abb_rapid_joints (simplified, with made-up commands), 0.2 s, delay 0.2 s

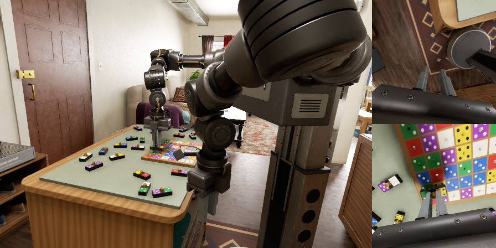R joints 91 34 -112 118 -70 -9 110, 437 -233 70, 0 0 -100, -88 48 0, 10. L joints 97 40 -123 132 -65 -14 -59, 372 273 76, 0 0 -100, -83 -56 0, 26. Torso joints 791. Base. Camera 545 701 413, -24 -94 -25, -97 23 5
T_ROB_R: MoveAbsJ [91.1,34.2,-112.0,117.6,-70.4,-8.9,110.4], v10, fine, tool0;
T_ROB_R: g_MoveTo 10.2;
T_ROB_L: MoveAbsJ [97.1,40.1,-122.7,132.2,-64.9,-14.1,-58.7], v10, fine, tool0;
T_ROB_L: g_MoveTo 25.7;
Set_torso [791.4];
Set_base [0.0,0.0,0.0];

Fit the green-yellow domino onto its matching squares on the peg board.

T_ROB_R: MoveAbsJ [88.9,34.0,-112.5,115.6,-69.2,-10.6,108.5], v50, fine, tool0;
T_ROB_R: g_MoveTo 26.2;
Set_base [0.1,0.0,0.0];
